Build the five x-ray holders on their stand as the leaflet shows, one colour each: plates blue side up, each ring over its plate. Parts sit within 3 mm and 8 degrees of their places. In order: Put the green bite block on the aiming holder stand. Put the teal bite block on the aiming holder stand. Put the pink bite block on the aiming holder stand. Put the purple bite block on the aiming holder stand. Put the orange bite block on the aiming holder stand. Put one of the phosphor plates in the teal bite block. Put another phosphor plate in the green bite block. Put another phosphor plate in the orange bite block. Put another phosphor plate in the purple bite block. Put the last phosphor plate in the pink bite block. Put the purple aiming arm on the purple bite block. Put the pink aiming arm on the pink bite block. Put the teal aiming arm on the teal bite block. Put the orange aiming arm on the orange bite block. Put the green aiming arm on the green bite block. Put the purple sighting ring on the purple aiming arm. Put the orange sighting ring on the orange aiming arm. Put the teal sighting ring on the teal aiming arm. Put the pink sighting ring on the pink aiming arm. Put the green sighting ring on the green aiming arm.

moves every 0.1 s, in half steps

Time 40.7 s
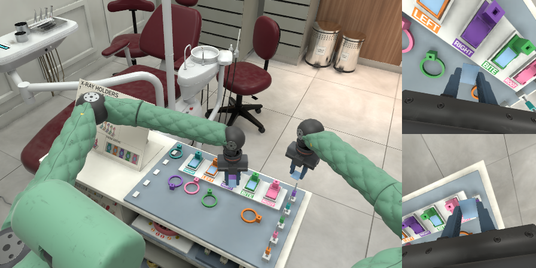C539 R590726471499600505579504439030e622654346 L533740474506599492599493488030e405665489

R407512492516474503500 L504488597491570492500e505534503
R413546492514476506500 L501506584494562494500e513540502
R433568494512482505500 L499534549497538497500e515542501
R455574496508488504500 L497552518e517538501
R476568497 L498536501
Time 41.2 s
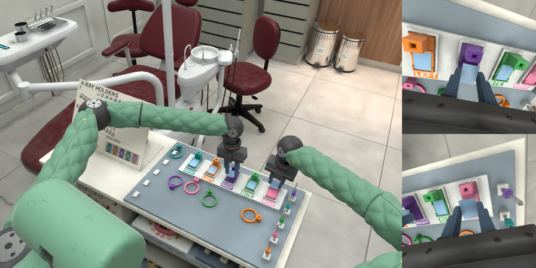C539 R573741470494599514588512454030e624660346 L534747489506599485588488454030e405672489

R489558497503498501500
R495532497e495522518
Re495510516 L497496497
hold
hold
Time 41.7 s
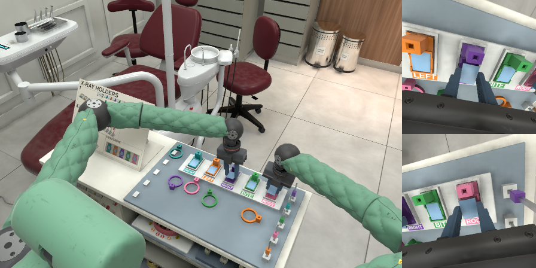C539 R572747470494599515588512455030e624663347 L533747489506599485588488455030e405673490

hold
hold
R499496498 L499496498
R499496498
hold
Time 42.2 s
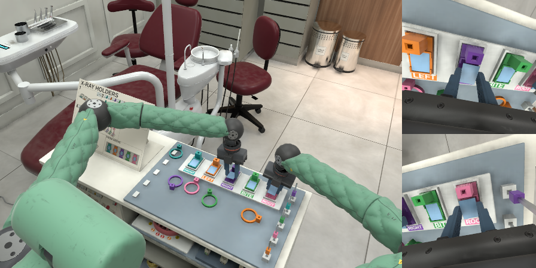C539 R573747470494599515588513455030e624663347 L534747488506599485588488455030e405673489

hold
R498502501 L497502499
R498508501 L498508501497500499500
R497510499 L498510501
R497506499 L498506501
R496502495 L500502500
